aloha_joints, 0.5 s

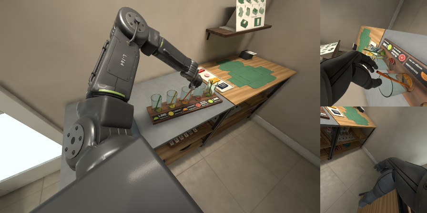R joints 35 121 -28 129 100 -48 28, 387 -390 1210, 0 0 -100, 100 0 0, 81, tips 13 -10 103, 18 89 104, 3 90 105, -11 90 102, -24 88 86. L joints -54 137 24 94 61 -26 45, 617 347 1063, 15 38 -91, -93 35 -1, 24, tips 12 -21 105, 20 -58 105, 5 -58 106, -9 -34 55, -19 -34 49. Torso joints 818. Base. Head 50 48. Camera 104 60 1486, 43 51 -74, 76 -64 0
[-0.942, 2.395, 0.427, 1.644, 1.058, -0.462, 0.787, 0.30, 0.012, -0.021, 0.105, 0.020, -0.058, 0.105, 0.005, -0.058, 0.106, -0.009, -0.034, 0.055, -0.019, -0.034, 0.049, 0.604, 2.118, -0.490, 2.249, 1.747, -0.839, 0.482, 1.00, 0.013, -0.010, 0.103, 0.018, 0.089, 0.104, 0.003, 0.090, 0.105, -0.011, 0.090, 0.102, -0.024, 0.088, 0.086, 0.818, 0.000, 0.000, 0.000, 0.870, 0.839]

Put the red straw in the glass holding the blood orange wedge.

[-0.879, 2.100, 0.506, 1.443, 1.257, -0.589, 0.355, 0.30, 0.013, -0.021, 0.105, 0.020, -0.058, 0.106, 0.005, -0.058, 0.106, -0.009, -0.033, 0.056, -0.018, -0.034, 0.048, 0.605, 2.120, -0.489, 2.250, 1.749, -0.841, 0.482, 1.00, 0.013, -0.010, 0.103, 0.018, 0.089, 0.104, 0.003, 0.090, 0.105, -0.011, 0.090, 0.102, -0.024, 0.088, 0.086, 0.817, 0.000, 0.000, 0.000, 0.870, 0.839]
